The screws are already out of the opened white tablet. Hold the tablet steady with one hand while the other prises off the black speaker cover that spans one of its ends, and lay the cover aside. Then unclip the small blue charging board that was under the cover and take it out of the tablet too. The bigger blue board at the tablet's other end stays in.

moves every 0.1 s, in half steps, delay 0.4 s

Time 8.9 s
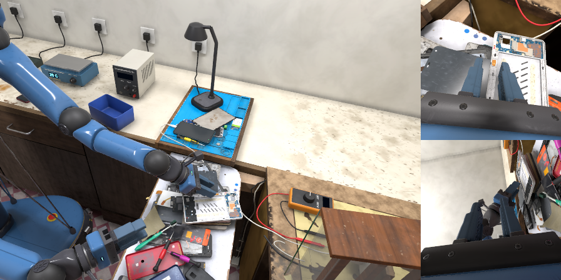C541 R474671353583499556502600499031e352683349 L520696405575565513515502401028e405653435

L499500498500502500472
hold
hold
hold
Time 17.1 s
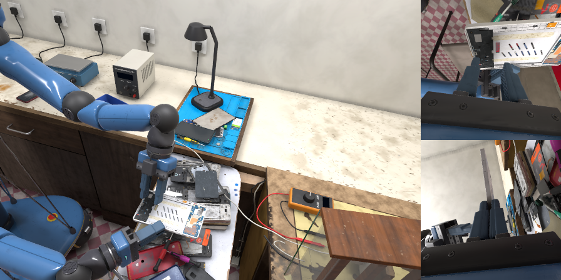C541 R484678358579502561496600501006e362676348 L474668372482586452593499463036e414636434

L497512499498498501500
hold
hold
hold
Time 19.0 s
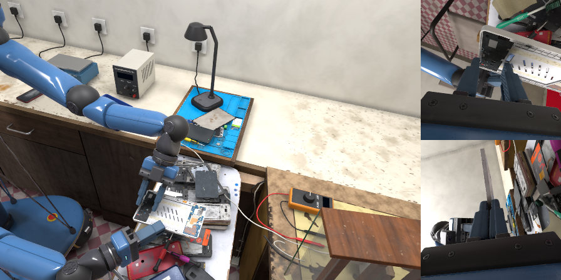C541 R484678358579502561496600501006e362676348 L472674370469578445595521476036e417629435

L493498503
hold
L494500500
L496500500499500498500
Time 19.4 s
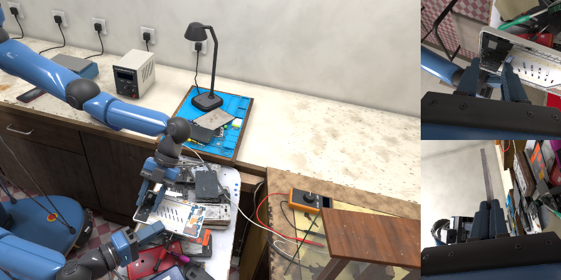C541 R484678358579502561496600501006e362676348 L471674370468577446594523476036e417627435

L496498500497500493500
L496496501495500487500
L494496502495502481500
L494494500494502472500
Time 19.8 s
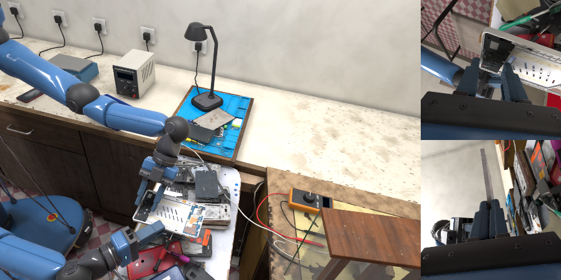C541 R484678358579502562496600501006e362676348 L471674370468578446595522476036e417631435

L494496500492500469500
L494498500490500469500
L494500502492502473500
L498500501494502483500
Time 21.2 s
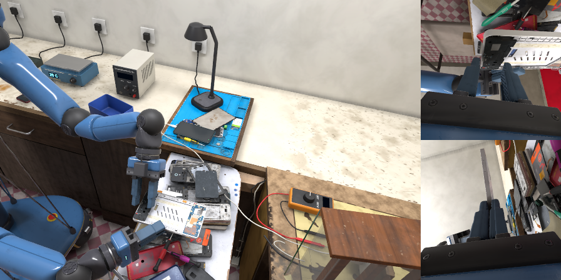C541 R484678358579502561496600501006e362676348 L469673370496578438596485475036e405657439

L500500500503500507500
L502500499506500515500
L502502499506500521500
L503502501505500524500
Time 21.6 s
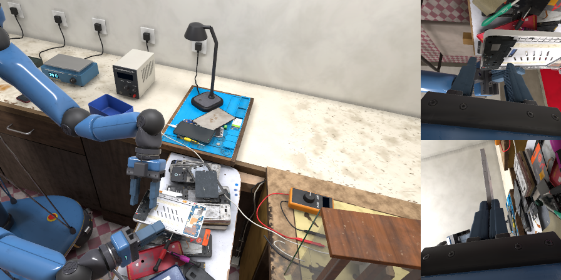C541 R484678358579502561496600501006e362676348 L469673370496578438596486475046e405657439

L501502502507500523500
L500500500505500519500
L500500500503500514500
L500500500504500509500
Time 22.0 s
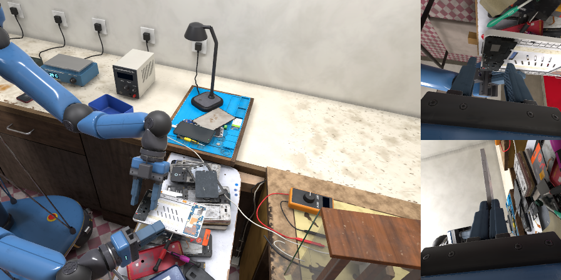C541 R484678358579502561496600501006e362676348 L470674370484579441597501475046e409649437

L500500500
hold
hold
L500500500500500500495
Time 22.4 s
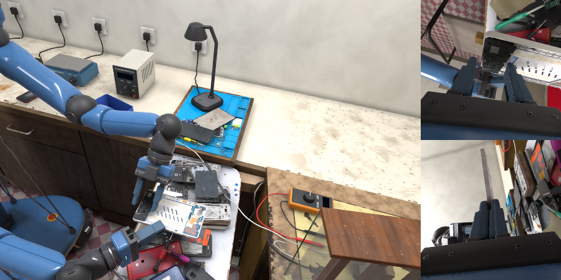C541 R484678358579502561496600501006e362676348 L470674370475578443596513475046e413642436

hold
hold
L498498501
L498498501500500500495
hold
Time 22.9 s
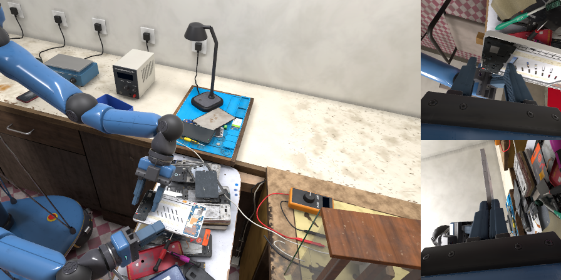C541 R484678358579502561496600501006e362676348 L470674370474579444596514475046e413640436

L500500500500500500495
hold
hold
hold
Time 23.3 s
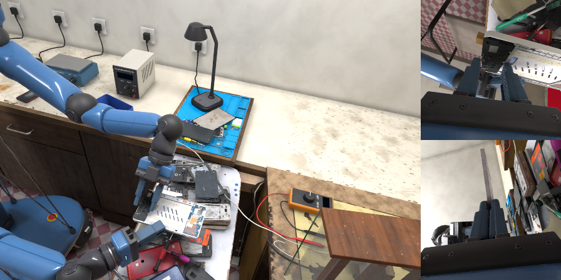C541 R484678358579502561496600501006e362676348 L470674370474579444596514475036e413640436

L498498501500500500495
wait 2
L500492500
L502484499500498500500
L509478501499490498500
L515476505500484496500
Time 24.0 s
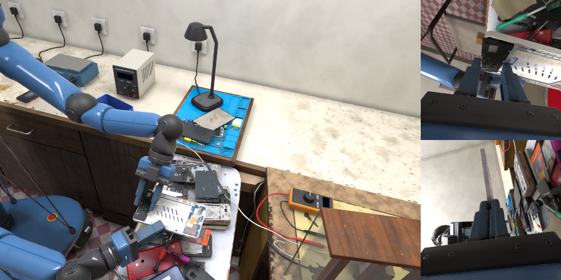C541 R484678358579502561496600501006e362676348 L470674370474579444596514475034e413640436

L523476509502476493500
L528476511501470491500
L530476512499466492500
L531480514501466491500
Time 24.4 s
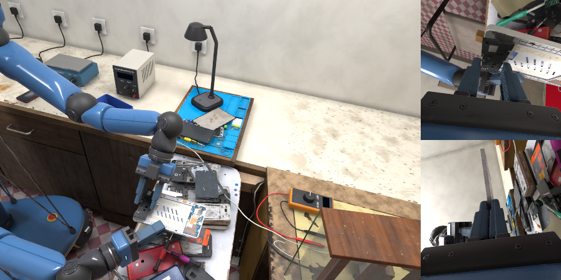C541 R484678358579502561496600501006e362676348 L471671371477579443597513480034e413641437

L533488520502466493500
L533498526502466495500
L534506534504466499500
L534512538505466502500
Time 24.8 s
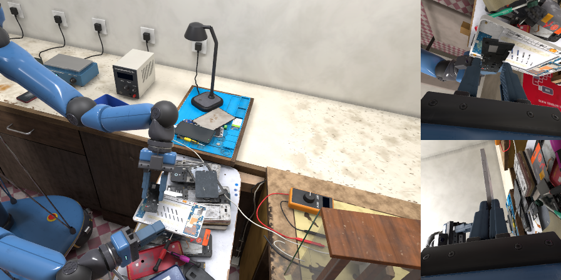C541 R484678358579502561496600501006e362676348 L478666373496580440600507503034e411647438

L535510540504464500500
L533510543504464500500
L532510545504464500500
L535510547504466499500
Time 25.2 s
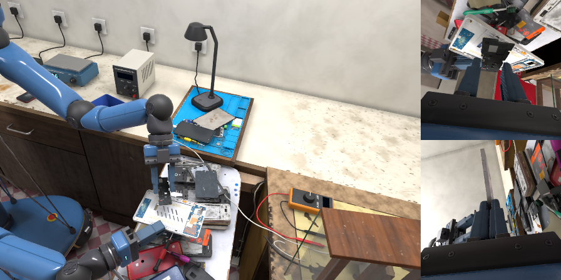C541 R484678358579502561496600501006e362676348 L485666380513581444596504529034e410651441

L533516547502466499500
L530524551502464499500
L529530553501464497500
L529534553500466496500
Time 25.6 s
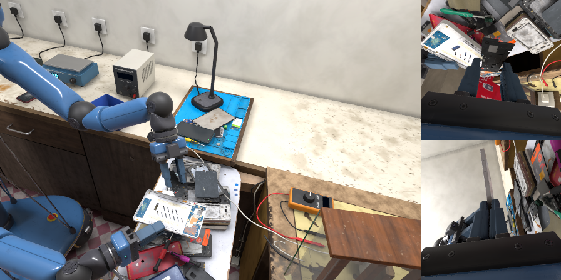C541 R484678358579502561496600501006e362676348 L493668389527583452584504554034e409654444

L527536554500466496500
L525532555500464496500
L524524557500464494500
L524522557500466494500
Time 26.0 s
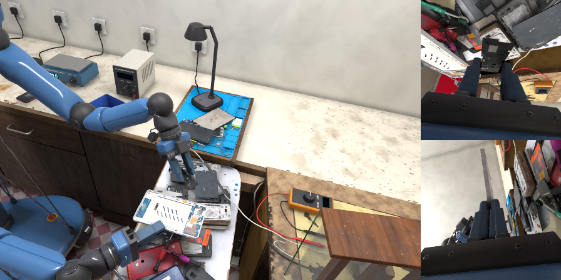C541 R484678358579502561496600501006e362676348 L499674401540583461567502574034e407659447

L524524553497466493500
L527530543497470493500
L531538527500480496500
L536546510
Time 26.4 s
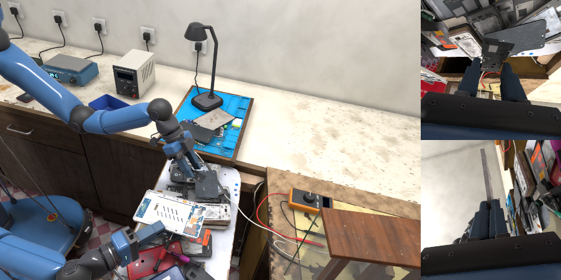C541 R484678358579502561496600501006e362676348 L505681413552581474545500589034e404664451

L533546498499498498500
L526540494
L515530494
L505518496
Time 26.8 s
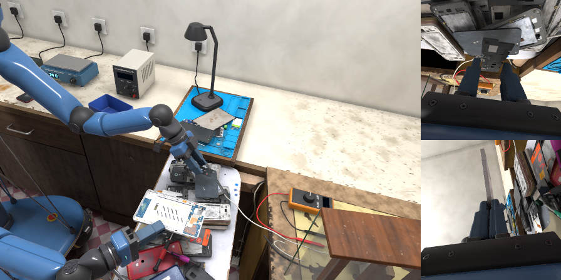C541 R484678358579502561496600501006e362676348 L512689421559579483528500596034e404664452

L501510497
L499506498500500500514
hold
hold
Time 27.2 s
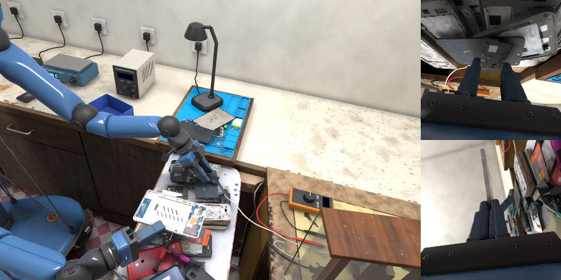C541 R484678358579502561496600501006e362676348 L517696420559579483527500596034e406662451

hold
hold
hold
hold
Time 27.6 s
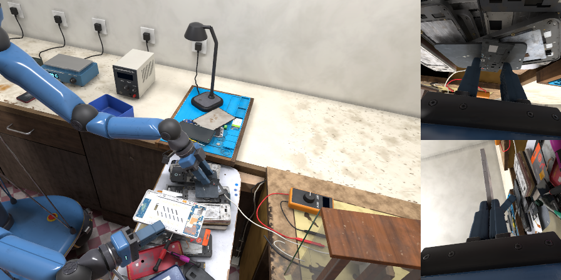C541 R484678358579502561496600501006e362676348 L517698420559579483527500596034e406662451

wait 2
L493478503
L484456504
L474442504
L464438501504506500522
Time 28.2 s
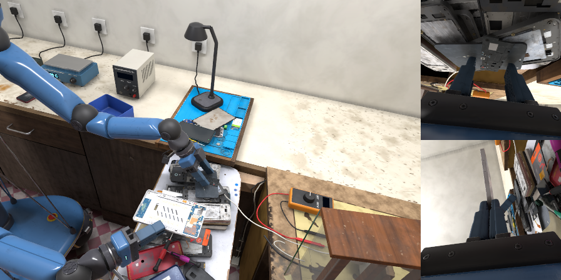C541 R484678358579502561496600501006e362676348 L517698420559579483527500596048e406662451

L464446490518524495500
L470462477532540490500
L476476464540548487500
L478484459542552486500
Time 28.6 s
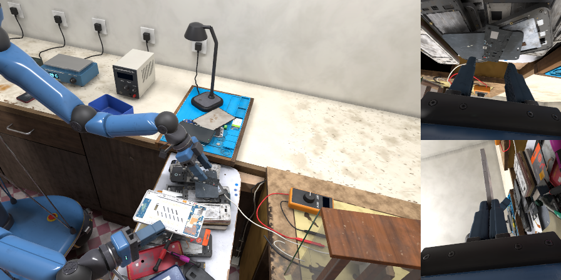C541 R484678358579502561496600501006e362676348 L512688421559579483528500596048e403665452

L478486459542552486500
L478486459540552487500
L478482459539552485500
L477480462541550484500
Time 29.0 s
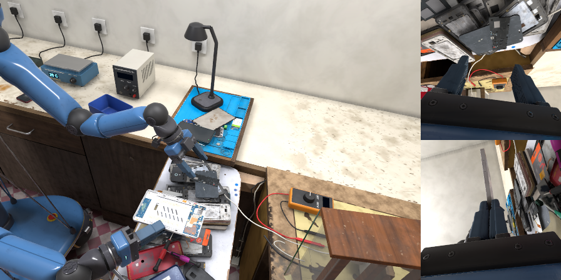C541 R484678358579502561496600501006e362676348 L507681416560578484550478584070e402666449

L476476460542550486500
L476472460542550486500
L474466461542550486500
L472464461543550484500
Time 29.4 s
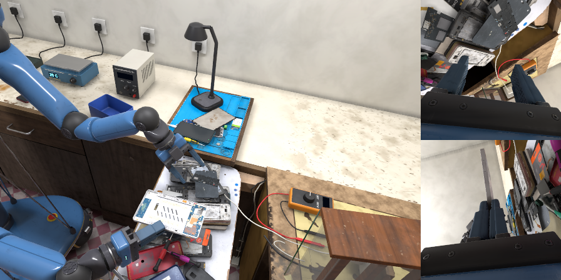C541 R484678358579502561496600501006e362676348 L502677406562577484575448541070e398667443

L473466463543550484500
L473472463544550486500
L473474463544550486500
L472478466544548486500
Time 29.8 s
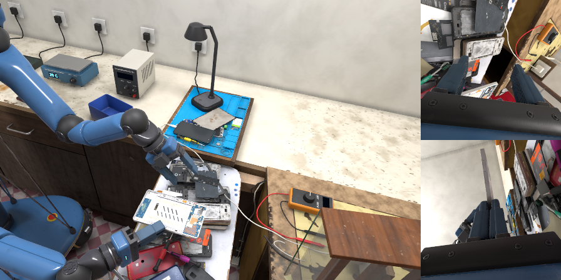C541 R484678358579502561496600501006e362676348 L497672398564575484576435498070e397666439

L469486465544548486500
L468494465544548486500
L468500467544548486500
L468502467545548483500
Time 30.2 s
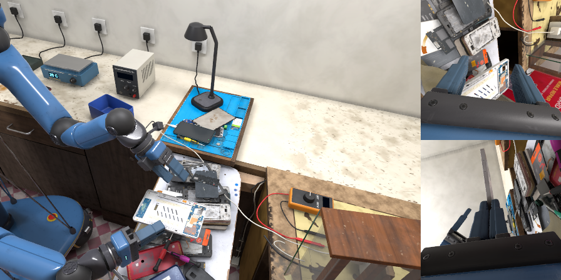C541 R484678358579502561496600501006e362676348 L490665389567573484555438444070e394665433

L468500467545548483500
L466502468546546485500
L467504470546546485500
L469508475541544484500
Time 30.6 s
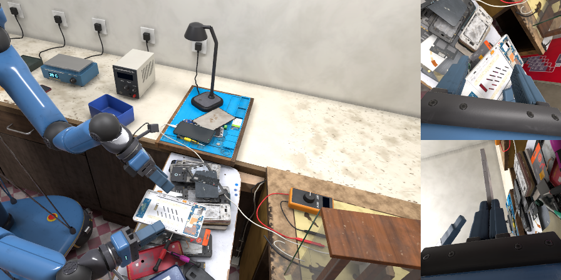C541 R484678358579502561496600501006e362676348 L484664381569571484522459412070e390667430

L472516483526528490500
L477526491511512496500
L485524495
L491520499
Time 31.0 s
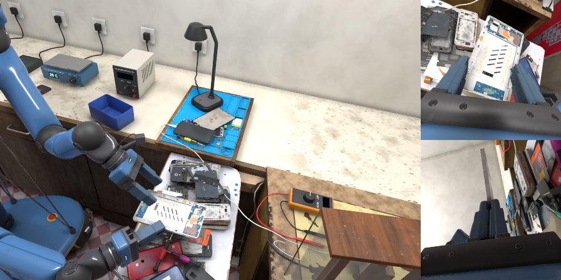C541 R484678358579502561496600501006e362676348 L477665374571568483485492402070e385670428

L496508501500500500500
hold
L498500501
hold
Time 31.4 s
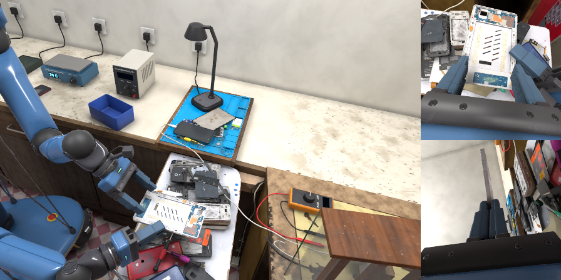C541 R484678358579502561496600501006e362676348 L473669372572567482475501403070e381673428

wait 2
L500506500502500499500
L499512498504500499500
L497512499
L498510501
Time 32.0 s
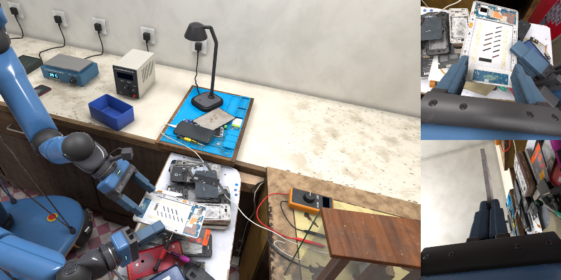C541 R484678358579502561496600501006e362676348 L472670372572567482475501403070e381674429

hold
L500502500
L499500496
L498500494
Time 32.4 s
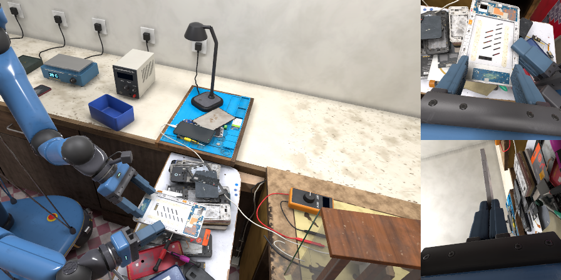C541 R484678358579502561496600501006e362676348 L472673372572567484475503403070e380674429

L498498494
L499500498
L500502500
L498504501
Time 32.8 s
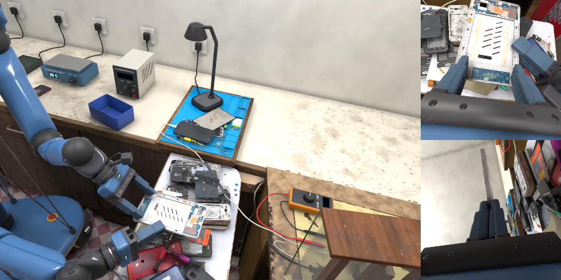C541 R484678358579502561496600501006e362676348 L472674371572567484475503403070e380674429

L498506501
hold
hold
L500502500501500502495
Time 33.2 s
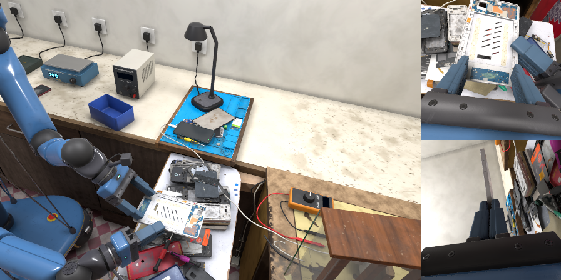C541 R484678358579502561496600501006e362676348 L472674371572567484475503403070e379674429

hold
hold
L498500501502498499495
hold
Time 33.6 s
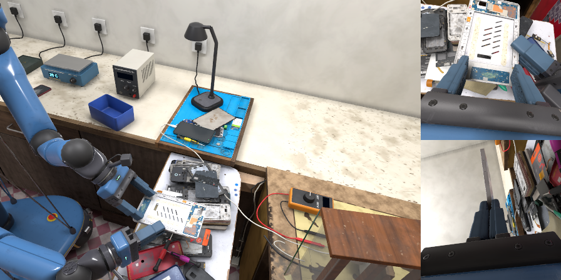C541 R484678358579502562497600501006e362676348 L472674371572567484475502403070e379675429

L500500500500500500500
hold
hold
hold
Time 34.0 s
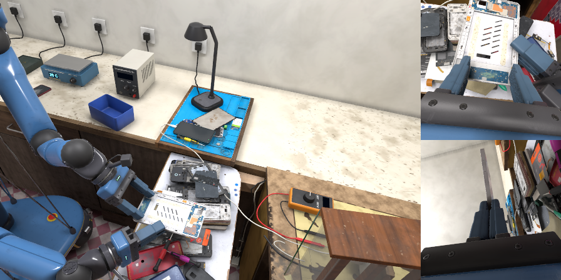C541 R484678358579502561497600501006e362676348 L471674371572567484476503403064e379674429

L500498500
L500496500
L500492500
L500488500
L500484500
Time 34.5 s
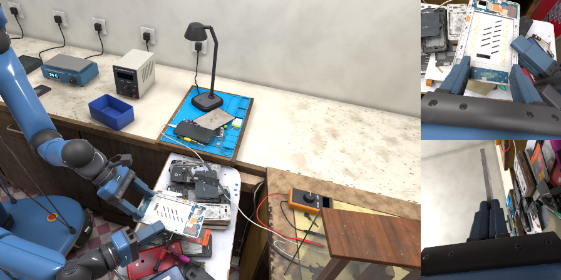C541 R484678358579502561497600501006e362676348 L472674371572567484476502403064e379674429

L500484500
L500488500
L500492500
L500494500
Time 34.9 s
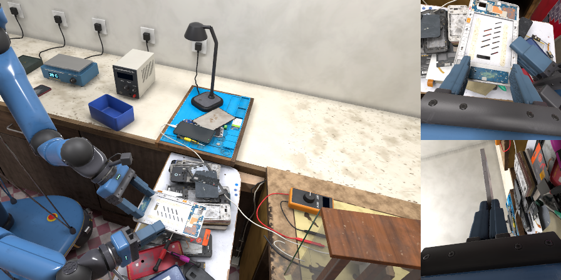C541 R484678358579502561496600501006e362676348 L472672371572568484476503403064e380673428

hold
hold
hold
L507484506
